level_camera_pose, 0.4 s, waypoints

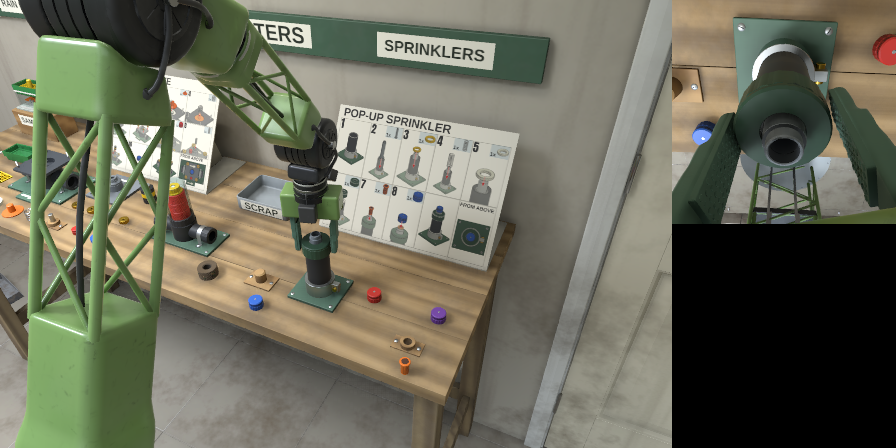R -79 677 823, 0 100 0, 98 0 -18, 63. Base. Camera 799, -4 60 80, 100 6 0
R480669456500600500598500482063 B500500500

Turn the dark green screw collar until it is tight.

R480669456500600500600500490068
